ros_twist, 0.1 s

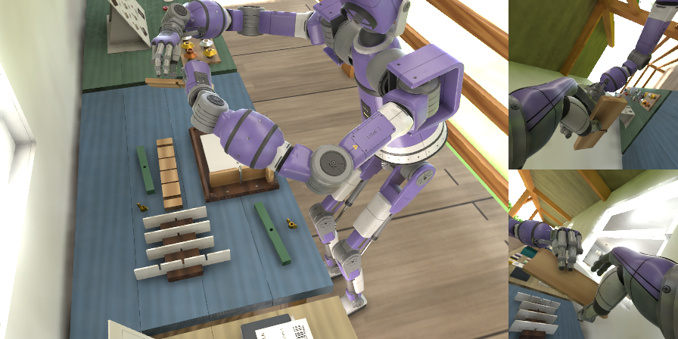R 594 -165 325, 30 64 -71, 34 62 71, 78, tips 15 0 124, 24 93 125, 6 93 126, -10 40 66. L 546 -112 326, 20 -78 -59, 33 62 -71, 7, tips 15 -34 124, 23 -56 125, 7 -56 125, -10 -40 60. Base. Camera 749 875 946, -26 -68 -69, -93 37 0

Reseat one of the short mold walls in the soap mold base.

right_twist: {linear: {x: -0.037, y: -0.082, z: 0.089}, angular: {x: 0.00, y: 0.00, z: 0.00}}
right_gripper: {position: 0.078}
right_thumb: {thumb_x: 0.000, thumb_y: 0.000, thumb_z: 0.000}
right_index: {index_x: 0.000, index_y: 0.000, index_z: 0.000}
right_middle: {middle_x: 0.000, middle_y: 0.000, middle_z: 0.000}
right_ring: {ring_x: 0.000, ring_y: 0.000, ring_z: 0.000}
left_twist: {linear: {x: 0.000, y: 0.000, z: 0.000}, angular: {x: 0.00, y: 0.00, z: 0.00}}
left_gripper: {position: 0.000}
left_thumb: {thumb_x: 0.000, thumb_y: 0.000, thumb_z: 0.000}
left_index: {index_x: 0.000, index_y: 0.000, index_z: 0.000}
left_middle: {middle_x: 0.000, middle_y: 0.000, middle_z: 0.000}
left_ring: {ring_x: 0.000, ring_y: 0.000, ring_z: 0.000}
cmd_vel: {linear: {x: 0.000, y: 0.000}, angular: {z: 0.00}}
